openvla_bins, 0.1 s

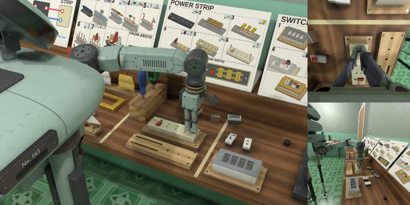R 135 81 1198, 1 83 55, -47 49 -73, 8. Base. Camera 795, -1 -84 -55

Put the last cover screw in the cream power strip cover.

128 130 129 128 128 128 0 128 128 128
